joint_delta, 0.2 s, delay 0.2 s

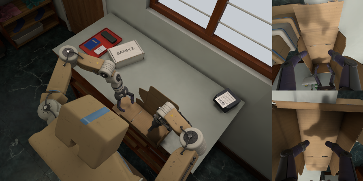R joints 102 1 -117 83 -54 15 -5, 406 -34 60, -1 19 -98, -100 0 1, 45, tips 0 -31 146, 0 30 147. L joints 101 41 -110 109 -51 10 -23, 386 160 95, 2 -43 -90, 100 -5 5, 59, tips 0 38 146, 0 -38 147. Torso joints 500. Base. Camera -29 -242 1227, 40 33 -85, 67 -74 2

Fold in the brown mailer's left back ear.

R446488475469528464478501t500501499i500500500 L481520473440506546385500t500500500i500500500 B500500500
